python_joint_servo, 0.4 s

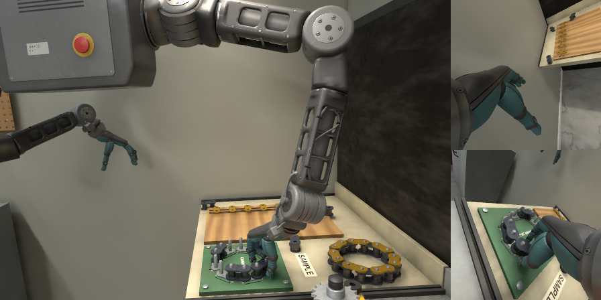R joints -44 79 -61 95 -119 -43 149, -21 -413 32, 5 3 -100, 71 71 5, 20, tips 15 22 124, 16 70 125, 6 43 72, -10 41 63. L joints -17 21 -17 130 27 -71 -17, 352 121 209, -1 -1 -100, -71 71 0, 96, tips 15 12 123, 21 -106 124, 4 -106 125, -13 -107 122. Torso joints 608. Base. Camera -713 -439 456, 97 14 -18, 14 -99 -5
right.servo_j([-0.763, 1.385, -1.062, 1.665, -2.071, -0.758, 2.601])
right.gripper.move(0.020)
right.move_thumb(0.015, 0.022, 0.124)
right.move_index(0.016, 0.070, 0.125)
right.move_middle(0.006, 0.043, 0.072)
right.move_ring(-0.010, 0.041, 0.063)
left.servo_j([-0.294, 0.374, -0.291, 2.275, 0.468, -1.247, -0.305])
left.gripper.move(0.096)
left.move_thumb(0.015, 0.012, 0.123)
left.move_index(0.021, -0.106, 0.124)
left.move_middle(0.004, -0.106, 0.125)
left.move_ring(-0.013, -0.107, 0.122)
torso.move(0.608)
base.move(0.000, 0.000, 0.000)

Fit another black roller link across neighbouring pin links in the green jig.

right.servo_j([-0.769, 1.394, -1.063, 1.676, -2.063, -0.762, 2.595])
right.gripper.move(0.019)
right.move_thumb(0.015, 0.022, 0.125)
right.move_index(0.016, 0.071, 0.125)
right.move_middle(0.007, 0.044, 0.074)
right.move_ring(-0.010, 0.040, 0.066)
